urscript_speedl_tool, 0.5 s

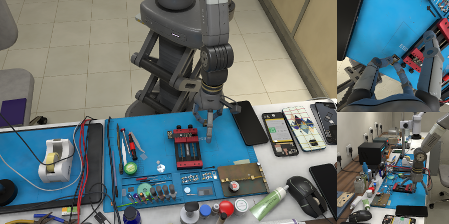R 124 708 506, -1 99 -14, -100 -1 1, 5, tips 0 -8 123, 80 0 119, 0 11 124, -80 0 119. Camera 1507, 1 80 60, 100 -1 0

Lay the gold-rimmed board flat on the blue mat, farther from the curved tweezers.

speedl(in_tool([-0.007, -0.024, 0.058, 0.00, 0.00, 0.00]), a=5)
rq_move(255)
set_thumb([0.000, 0.000, 0.000])
set_index([0.000, 0.000, 0.000])
set_middle([0.000, 0.000, 0.000])
set_ring([0.000, 0.000, 0.000])
